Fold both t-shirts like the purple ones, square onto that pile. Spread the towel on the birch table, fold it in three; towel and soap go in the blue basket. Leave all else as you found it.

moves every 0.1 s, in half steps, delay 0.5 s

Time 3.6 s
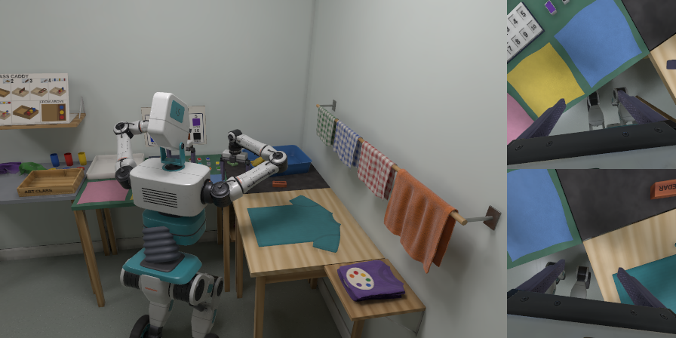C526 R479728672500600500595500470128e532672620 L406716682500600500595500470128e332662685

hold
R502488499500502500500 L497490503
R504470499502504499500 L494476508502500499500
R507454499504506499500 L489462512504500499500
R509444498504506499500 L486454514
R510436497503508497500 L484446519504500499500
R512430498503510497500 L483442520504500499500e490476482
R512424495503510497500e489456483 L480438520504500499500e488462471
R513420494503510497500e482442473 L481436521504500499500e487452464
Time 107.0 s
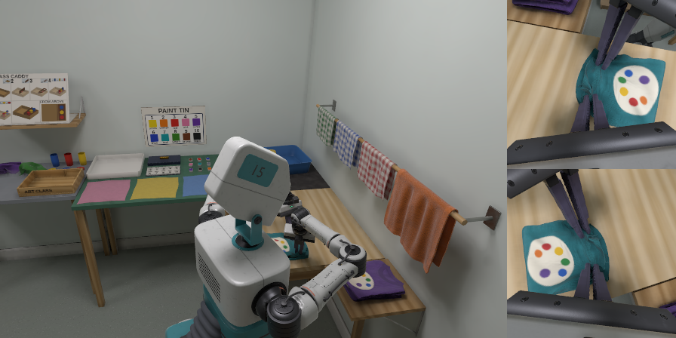C526 R555754558509593535597500477007e582687467 L553754581520593470416501446009e464689598

R497476500 L499476498
R500486500 L500486500
hold
R500500500
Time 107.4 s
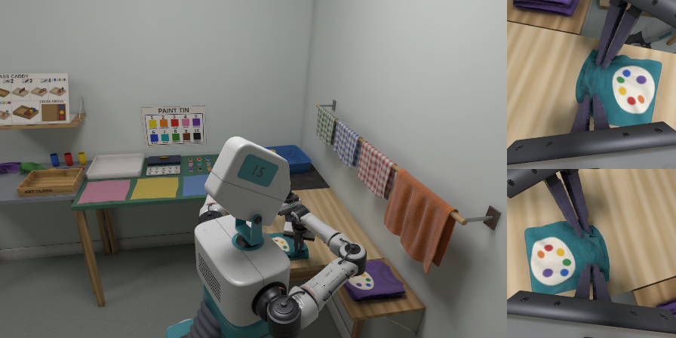C526 R555751558508593535597500477006e582685467 L552751581519593470415500447009e464688598

hold
hold
R501510502 L500508500
R503520500 L502516499
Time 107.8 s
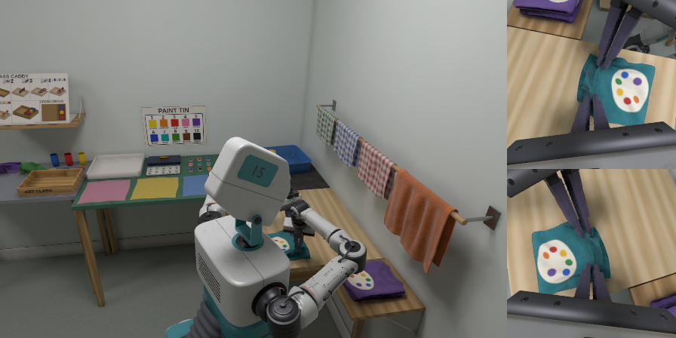C526 R554746558508593535597500477006e581683467 L552746581519593470416500446009e463686598

R503528500 L503522500
R503530500 L503524500
R503528500 L501522502
R503524500500500500510 L501518502
R502516499 L501510502
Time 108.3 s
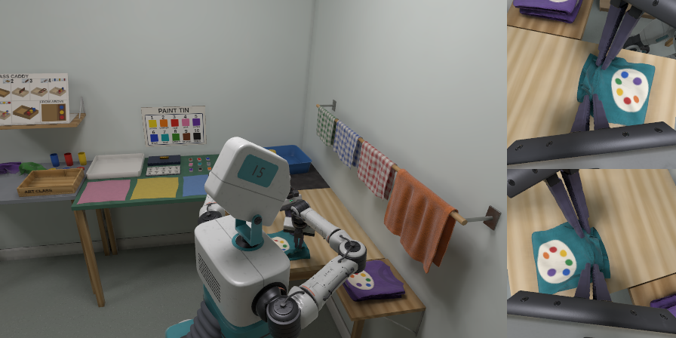C526 R554747558508593535597500477006e581683467 L552746581519593470415500447009e464686598

hold
hold
L500502500
hold
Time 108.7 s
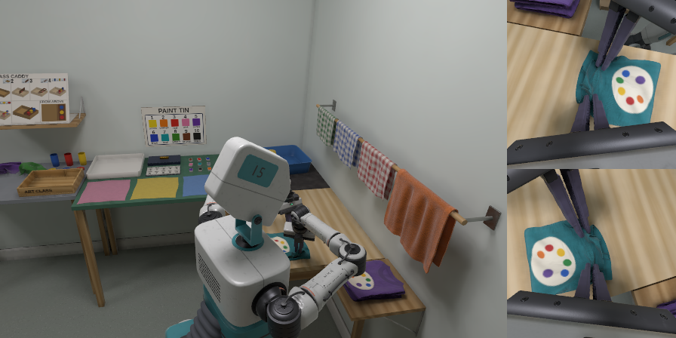C526 R555753558508593535597500477006e582686467 L552751581519593470415500447009e464688598

hold
hold
hold
hold
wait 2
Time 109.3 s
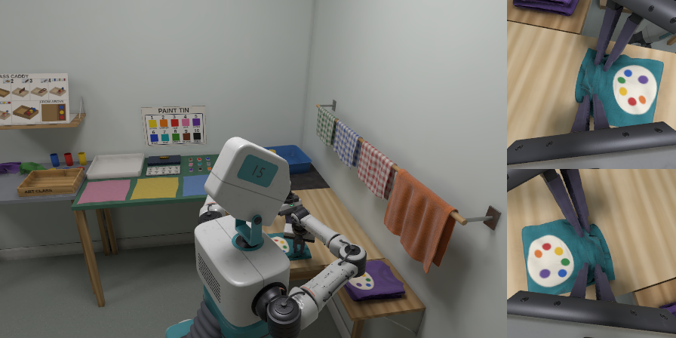C526 R555754558508593535597500477016e582687467 L552753581519593470415500447009e464688598

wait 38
R500504500499500498510
R503504500
R506506498500500500520
R510506497
R513504497498502501526
R509504498
R509504498500500500510
R513504497501498502500
R512504498501498504510
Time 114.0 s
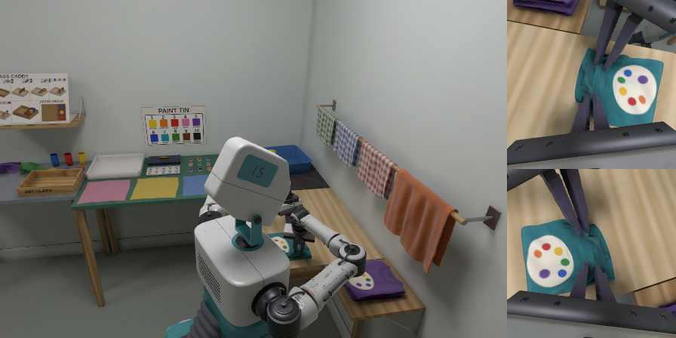C526 R555754558509593535597500477020e582687467 L552753581519593470416500447009e464688598

R513506497500498506500
R510506497500498506510
R513504497501498504500
R510504497
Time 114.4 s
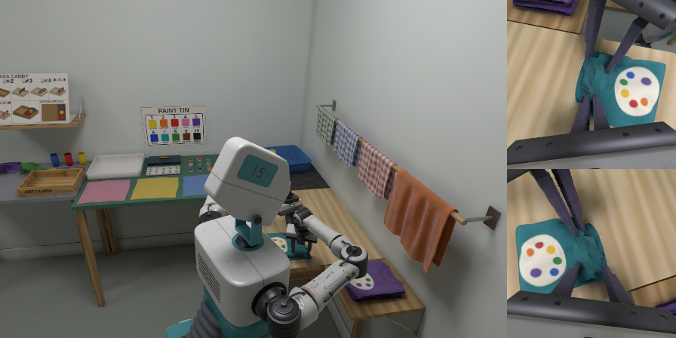C526 R558754558508593535597500476056e583687465 L552753581519593470415500447009e464688598

R512506498500498503500
R512506498
R510504497500500503500
R506504498500498503500
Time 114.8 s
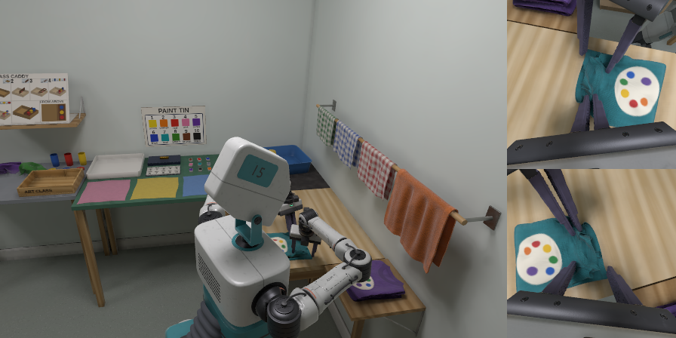C526 R560754557504593536597504478076e585689463 L552753581519593470415500447009e464688598

hold
R502504499500500500500
hold
hold
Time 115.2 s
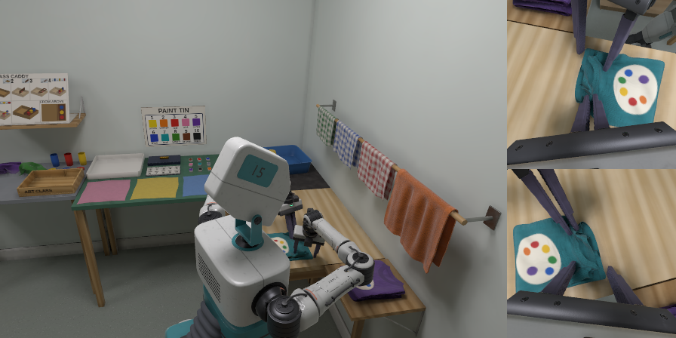C526 R562755557501593537598507479076e587690461 L552753581519593470416500447009e464688598

R500504500499500498492
R500504500498500501490
R497504500498500501490
R496504501
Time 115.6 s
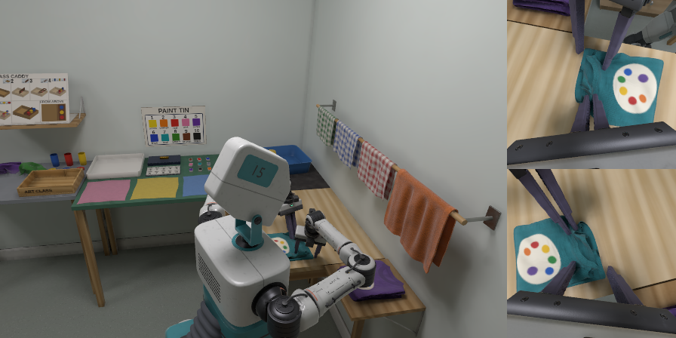C526 R563755556499593537597509480076e587691460 L552753581519593470416500447009e464688598

R493504501500498503500
R494504500500498503490
R493504501500498503490
R488506502500498503490
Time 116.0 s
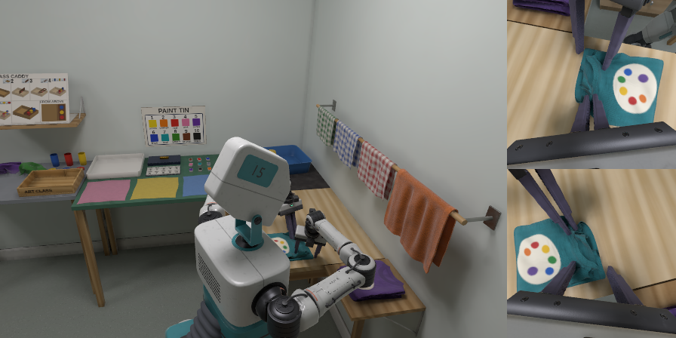C526 R563755556498593537597510480076e587691460 L552753581519593470416500447009e464688598

R487506503
R484506503501498504500
R484506503501498507500
R484506503501498507500
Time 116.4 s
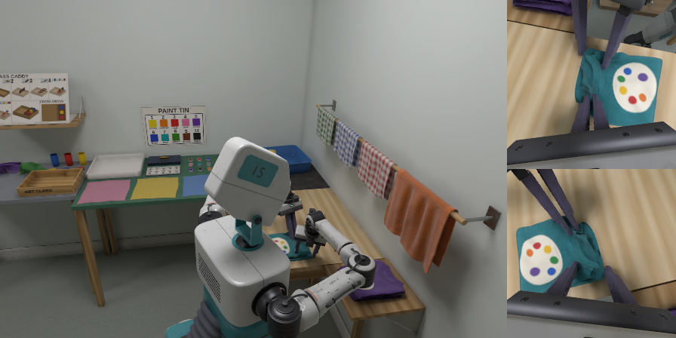C526 R562755557497593537597511480066e587691460 L552753581519593470415500447009e464688598

R487506503501496507490
R484506503502496509490
R484506503502496509490
R483508504502496509490
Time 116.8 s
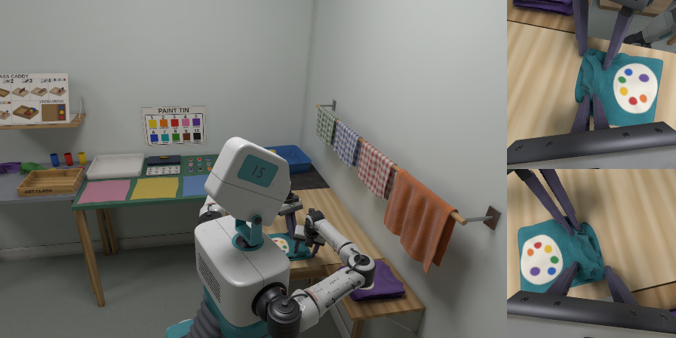C526 R561755557496593538597512481063e587691460 L552753581519593470415500447009e464688598

R485506505501498507490
R483508504501498507490
R481508506502498506490
R485506505501498504490
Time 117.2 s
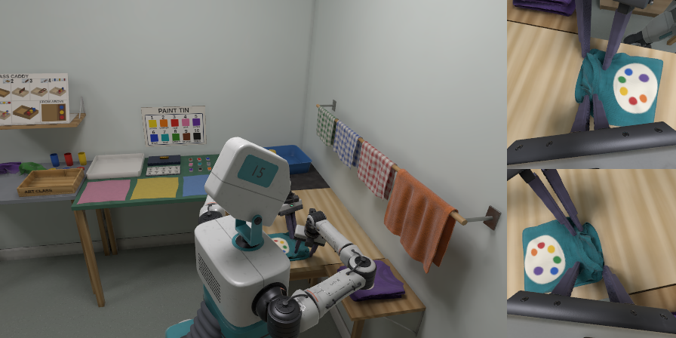C526 R560755557492592538597515482047e588692460 L552753581519593470415500447009e464688598

R485506505500498503490
R484506506500498503490
R487504503500500503490
R493504501500500503490
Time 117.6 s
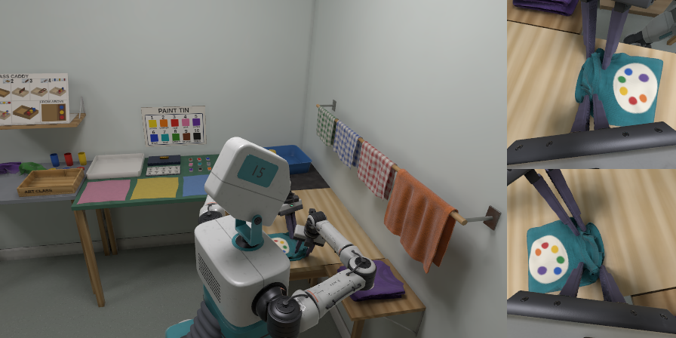C526 R558755557490592539597518483038e588693460 L552753581519593470416500447009e464688598

R496504501501500502490
R496504501500500500490
R500504500500500500490
R500504500500500500490
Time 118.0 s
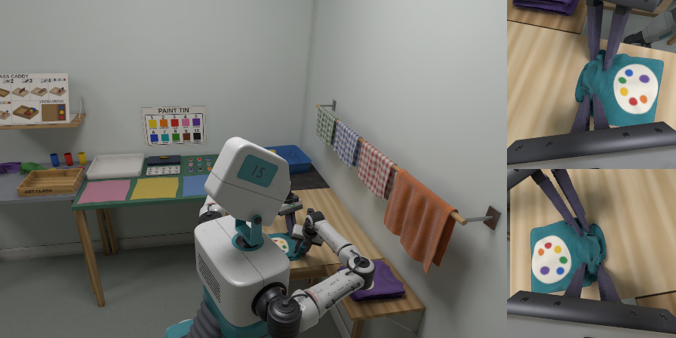C526 R556755558489591539597519484028e587694460 L552753581519593470416500446009e464688598

R500504500499500498490
hold
hold
hold
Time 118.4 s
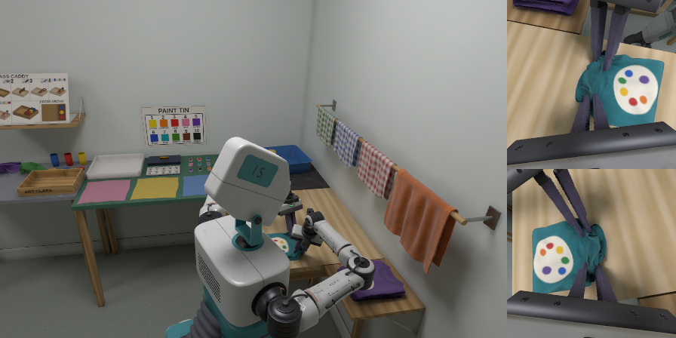C526 R555755558488591539597519484019e587694460 L552753581519593470416500447009e464688598

hold
R502506499498500501494
R502506499498500501494
R502506499499500498494
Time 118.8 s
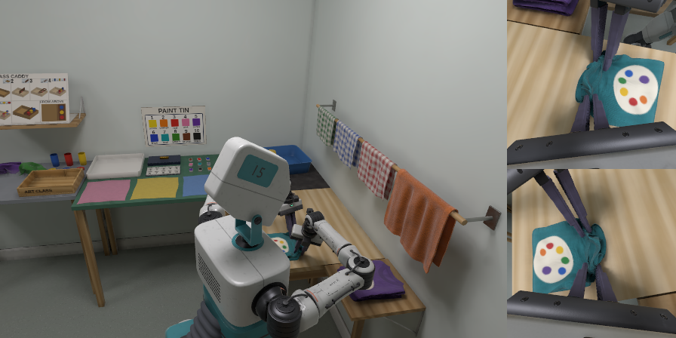C526 R555755558488591539597519484019e587694461 L552753581519593470415500447009e464688598

R502506499499500498494
R502506499499500498494
hold
hold
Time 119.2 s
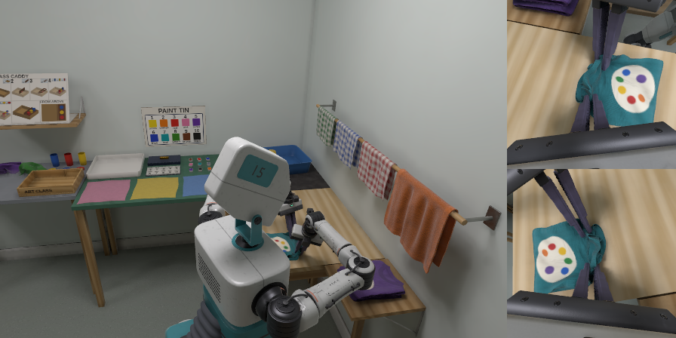C526 R555755558488591539597520484011e587694461 L552753581519593470416500447009e464688598

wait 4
R497494497499502498500 L496490501
R492482497500504497500 L492480499499498498500
R489470496500504497500 L489472499497496497500
R489464499500504497500 L487470500
R487462498503506497500 L487468500497498500500
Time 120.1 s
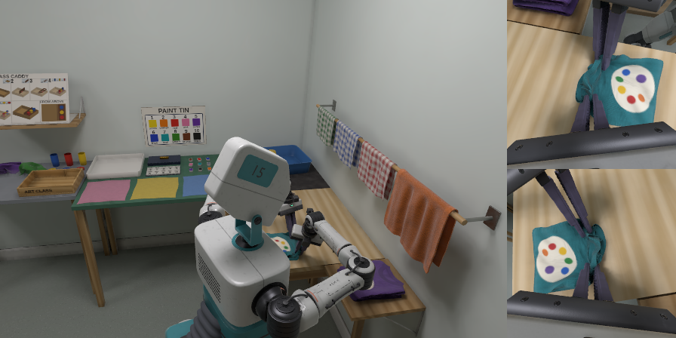C526 R555755558488591540597519485010e587694460 L552753581519593470416500447009e464688598

R489460496503506497500 L489464499496496498500
R489456496502506496500 L487460498496496498500
R489452496502506496500 L487458498496496498500
R490450495503506495500 L489458499496496498500
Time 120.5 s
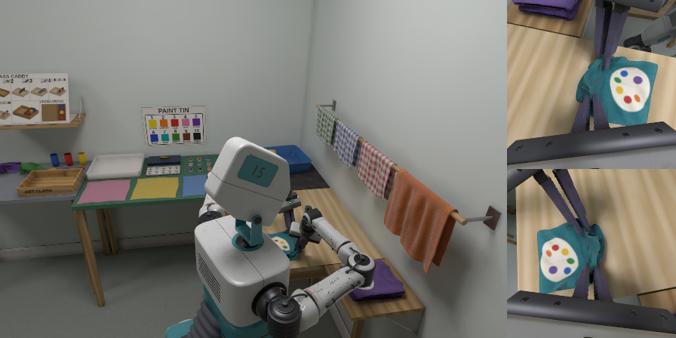C526 R554750558491591540597518483010e587691461 L550748581521593469416501445009e462688598

R492450494503506495500 L493454498496496498500e490486498
R495444494503508495500 L495448497496496498500e492480497
R496440493503508495500 L495444494496494498500e493488498
R499434490503508495500 L495436491496494498500e496490498
